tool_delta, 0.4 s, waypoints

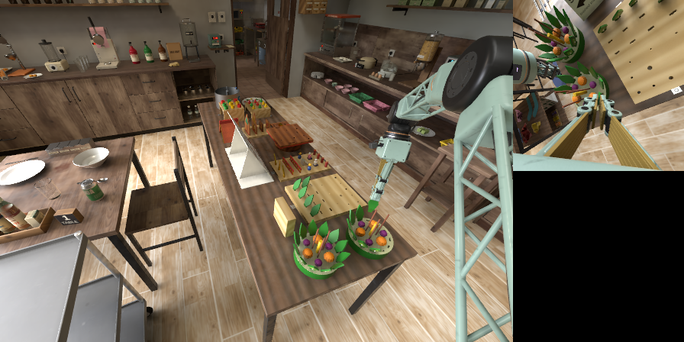R 507 648 614, -16 90 -40, 30 43 85, 4. Base. Camera 788, 0 64 77, 100 0 0

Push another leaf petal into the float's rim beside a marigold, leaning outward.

R494505533502496495501 B500500500
